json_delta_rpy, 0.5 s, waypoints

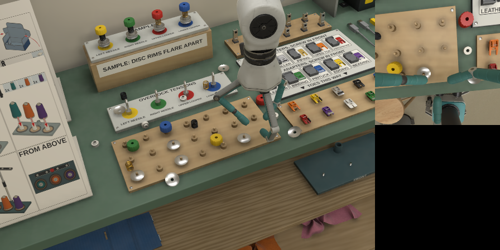R 125 -535 23, -1 0 -100, -88 47 1, 39, tips 0 -26 168, 22 13 168, -22 13 168. Base. Camera 368 112 732, -10 -71 -70, -97 22 -9

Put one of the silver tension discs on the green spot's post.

{"arm": {"position": {"x": 31.9, "y": -9.4, "z": -25.0}, "rotation": {"roll": 0.1, "pitch": 0.0, "yaw": -4.0}, "thumb": {"thumb_x": 0.0, "thumb_y": 0.0, "thumb_z": 0.1}, "index": {"index_x": -0.4, "index_y": -0.1, "index_z": 0.2}, "middle": {"middle_x": -0.3, "middle_y": 0.1, "middle_z": 0.1}}, "base": {"forward": 0.0, "left": -0.2, "turn_left": 0.0}}
